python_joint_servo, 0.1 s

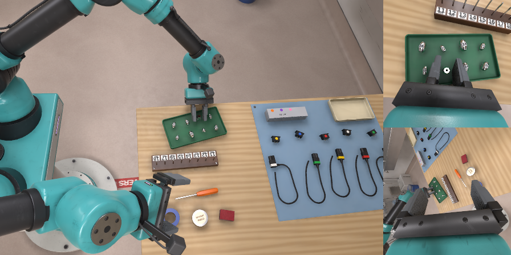R joints -6 3 131 -68 7 -89, 554 -254 304, 70 21 -69, -25 -82 -51, 94. L joints -2 50 85 42 50 64, 668 94 28, 3 -78 -63, -100 -4 -1, 27. Camera 530 -365 891, 11 43 -89, 99 -7 9
right.servo_j([-0.103, 0.044, 2.289, -1.187, 0.118, -1.559])
right.gripper.move(0.094)
left.servo_j([-0.029, 0.878, 1.488, 0.740, 0.870, 1.113])
left.gripper.move(0.027)

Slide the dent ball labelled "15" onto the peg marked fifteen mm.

left.servo_j([-0.032, 0.873, 1.489, 0.738, 0.871, 1.118])
left.gripper.move(0.032)
